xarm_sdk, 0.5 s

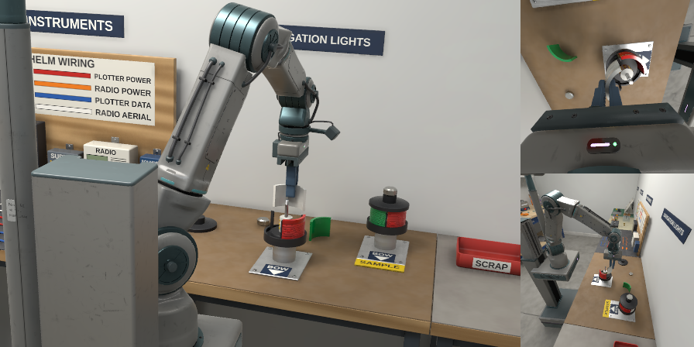R 515 -157 153, 0 -1 -100, -100 8 0, 6. Camera -878 -347 601, 94 18 -28, 20 -98 4
arm.set_servo_cartesian([515.5, -157.4, 152.6, -179.9, -0.5, -94.7])
arm.set_gripper_position(48)

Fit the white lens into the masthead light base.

arm.set_servo_cartesian([510.7, -158.1, 112.7, -179.9, -0.5, -93.0])
arm.set_gripper_position(28)
